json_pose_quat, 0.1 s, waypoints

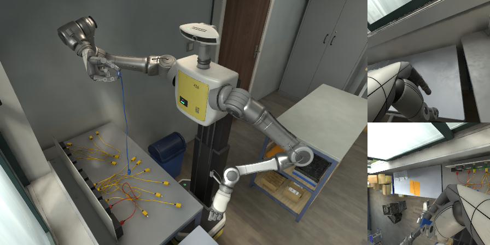R 488 -52 760, -63 77 -12, 46 25 -85, 5, tips 16 36 134, 17 65 136, 7 49 67, -11 47 60. L 301 369 117, 9 -15 -98, -86 -50 0, 18, tips 15 -27 135, 16 -75 136, 7 -47 80, -11 -43 72. Base. Camera 845 702 1146, -55 -57 -61, -74 67 4
{"right": {"position": [0.488, -0.052, 0.760], "rotation": [0.663, -0.611, -0.430, 0.051], "gripper": 0.005, "thumb": [0.016, 0.036, 0.134], "index": [0.017, 0.065, 0.136], "middle": [0.007, 0.049, 0.067], "ring": [-0.011, 0.047, 0.060]}, "left": {"position": [0.301, 0.369, 0.117], "rotation": [0.044, 0.864, -0.496, 0.075], "gripper": 0.018, "thumb": [0.015, -0.027, 0.135], "index": [0.016, -0.075, 0.136], "middle": [0.007, -0.047, 0.080], "ring": [-0.011, -0.043, 0.072]}, "base": [0.000, 0.000, 0.000]}

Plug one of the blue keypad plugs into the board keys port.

{"right": {"rotation": [0.661, -0.611, -0.432, 0.052], "gripper": 0.000, "thumb": [0.021, 0.052, 0.129], "index": [0.020, 0.048, 0.130], "middle": [0.007, 0.048, 0.068], "ring": [-0.011, 0.046, 0.060]}, "left": {"position": [0.301, 0.370, 0.117], "index": [0.016, -0.074, 0.136], "middle": [0.006, -0.047, 0.081]}, "base": [0.000, -0.001, -0.001]}
